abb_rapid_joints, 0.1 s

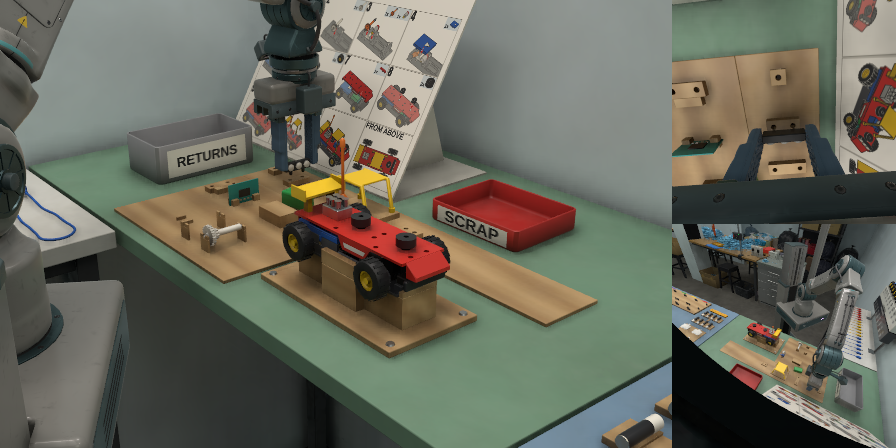R joints 19 46 -26 85 23 55 97, 531 -344 39, 0 1 -100, 52 -86 -1, 43. Torso joints 432. Base. Camera -752 -260 476, 92 -10 -39, -11 -99 -1
MoveAbsJ [19.2,45.8,-26.4,85.3,23.1,54.7,96.6], vmax, fine, tool0;
g_MoveTo 42.7;
Set_torso [432.4];
Set_base [0.0,0.0,0.0];

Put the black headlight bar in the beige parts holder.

MoveAbsJ [19.4,46.8,-26.0,85.8,23.5,53.4,96.2], vmax, fine, tool0;
g_MoveTo 32.7;
Set_base [-0.1,0.0,0.0];
